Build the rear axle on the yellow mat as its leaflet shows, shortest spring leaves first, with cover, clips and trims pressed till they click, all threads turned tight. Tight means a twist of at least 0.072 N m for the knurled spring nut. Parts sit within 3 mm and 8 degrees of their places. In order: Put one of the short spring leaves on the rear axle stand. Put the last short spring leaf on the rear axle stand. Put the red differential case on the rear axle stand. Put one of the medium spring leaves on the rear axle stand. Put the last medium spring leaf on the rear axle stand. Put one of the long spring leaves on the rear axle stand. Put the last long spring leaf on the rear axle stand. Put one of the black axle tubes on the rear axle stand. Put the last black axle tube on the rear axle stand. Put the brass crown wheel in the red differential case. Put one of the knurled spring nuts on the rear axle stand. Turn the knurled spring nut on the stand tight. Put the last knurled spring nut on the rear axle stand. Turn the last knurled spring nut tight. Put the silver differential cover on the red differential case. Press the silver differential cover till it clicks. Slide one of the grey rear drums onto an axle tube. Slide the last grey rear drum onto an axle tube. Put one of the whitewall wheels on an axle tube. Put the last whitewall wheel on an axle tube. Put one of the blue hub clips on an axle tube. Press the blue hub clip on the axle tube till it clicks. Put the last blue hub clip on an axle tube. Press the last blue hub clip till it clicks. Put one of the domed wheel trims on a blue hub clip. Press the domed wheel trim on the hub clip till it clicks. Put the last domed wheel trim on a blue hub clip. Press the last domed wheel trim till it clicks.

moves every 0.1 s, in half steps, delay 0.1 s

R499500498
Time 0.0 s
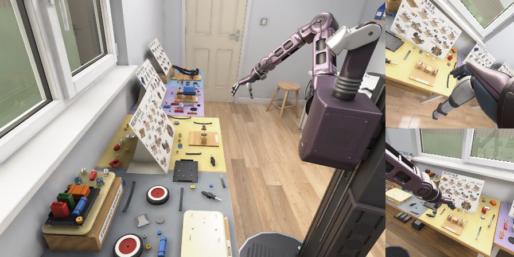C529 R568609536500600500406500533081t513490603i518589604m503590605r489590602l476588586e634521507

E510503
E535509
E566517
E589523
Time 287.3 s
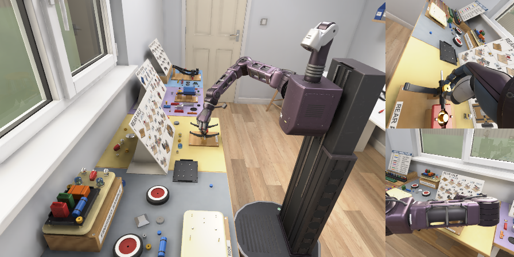C529 R520656523500600500447500415011t511526604i520550605m504550605r492536547l482535543e577582581

hold
R502498496500500500500t502513496i499494498m501495498
Rt499500500i500499500m500499500r500499500
R502498496500498500500t500498500i500502500m500502500
R503498497500492500500t500496500i500504500m499504500
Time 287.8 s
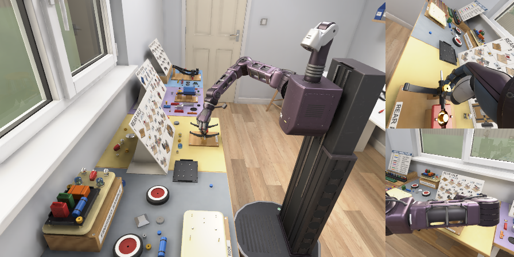C529 R520656523500600500447500415014t512524605i521551605m504551605r492536547l482535543e577582581

R503498499500478500500t500497500i500505500m499505500
R500500500501464498500i500503500
R500500500501450498500i500502500m500503500r500500501l500499502
R501500498500436500500t501500500m501502500r500499503l501498503
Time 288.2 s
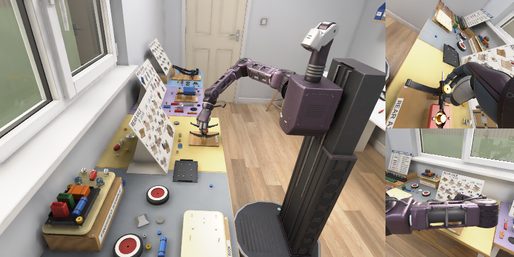C529 R521656523500600500464500407022t511521605i520555605m503555605r492535547l482535543e575586580

R501500498500422500500i500501500m502501500l500498504
R501500498500412500500t501507500i499496500m502495500r500499507l500499506e450516460
R501500498500406500500t501506500m501495500
R501498498501410503500t500505500m500495500
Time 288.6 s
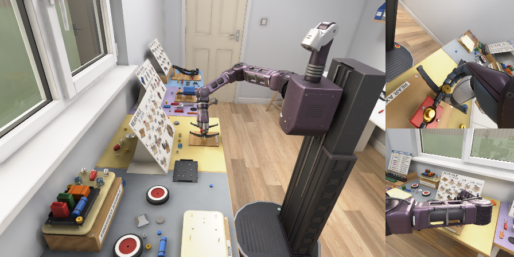C529 R521656523500600500522500402018t512524605i520554605m505554605r492534553l482533549e566590573

R502498496502446501500t500500499i500496501m500499500
Rt500503499i500501500m500499499
Rt500513497i500497499m500495498r500500499l501500499
Rt502523493i499493497m500491496r500500497l501500498
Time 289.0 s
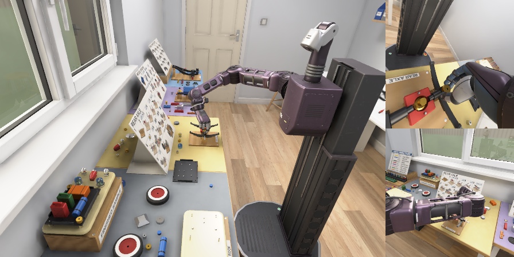C529 R521656522500600500552500415016t513524605i520552606m505552605r492534555l482533550e562591569

Rt502527489i498489496m499488495
Rl501500498
R502498496500504500500i498489496m499487494r500500498l500500498
R502498496500526500500r500500498
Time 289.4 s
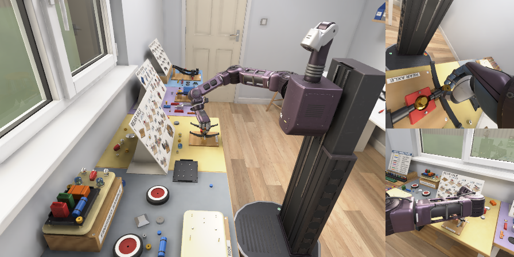C529 R521656523500600500552500414012t513527604i519551605m504551605r492534553l483533548e562591569

R502498496499548502500r500500498l500500498e527492529
R502498496499560502500m500488495r500500498
R502498496500562500500
R502498496500560500500r500500498l500501498
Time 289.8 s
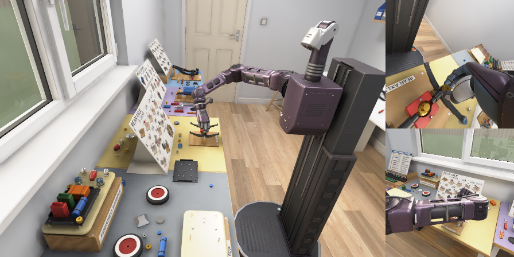C529 R521656523500600500520500402012t514527604i519551605m504551605r492534550l482533546e568590575

R502498496500560500500
R502498496500560500500e532480526
R501498498500560500500t501526489r499501499l500501499
R501498498500562500500
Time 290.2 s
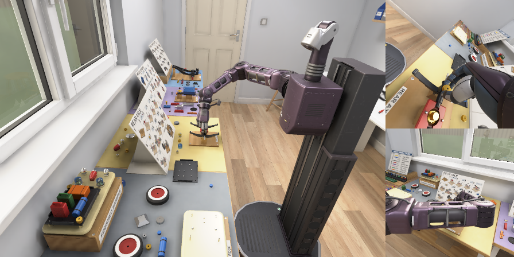C529 R521656523500600500476500403012t514526604i519551605m504551605r492534549l482534544e575586580

R501498498500558500500
R502498496500536500500
Rt501525490m500488494r500501499l500500499
hold
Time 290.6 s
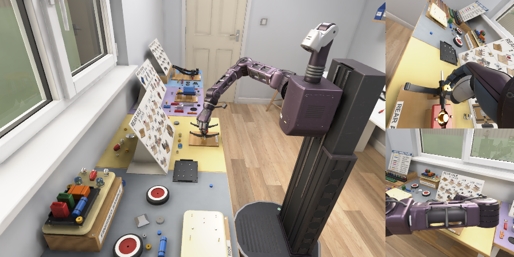C529 R521656523500600500446500416012t513526604i519551605m504551605r491535548l482535544e577583581

hold
R501498498500500500500t500513496i499495498m500494497
Rt500501500i500501500m500500501r500499501l500500501
Rt500498500i500502500m500502500
R501500498500494500500t500496500i500504500m500504500
